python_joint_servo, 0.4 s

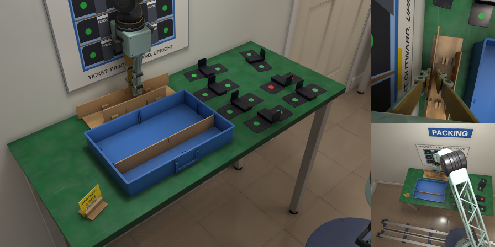R joints -29 57 84 -4 36 125, 843 433 49, 7 0 -100, -100 6 -7, 17. Torso joints 154. Camera -104 962 758, 60 -48 -63, -63 -78 -1
arm.servo_j([-0.502, 0.989, 1.466, -0.061, 0.627, 2.177])
arm.gripper.move(0.017)
torso.move(0.154)

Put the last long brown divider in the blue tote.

arm.gripper.move(0.000)
